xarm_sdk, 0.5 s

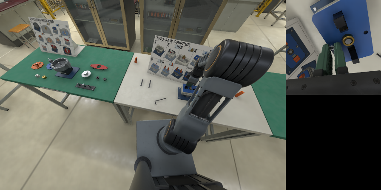R 418 -202 98, 1 -1 -100, -87 50 -1, 9. Base. Camera 8 163 661, 51 -3 -86, -5 -100 0
arm.set_servo_cartesian([418.0, -202.2, 97.8, -179.3, -0.1, -120.0])
arm.set_gripper_position(80)
base.move(0.0, 0.0, 0.0)

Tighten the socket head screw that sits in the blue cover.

arm.set_servo_cartesian([423.8, -215.8, 97.7, -180.0, 0.7, -188.0])
arm.set_gripper_position(0)
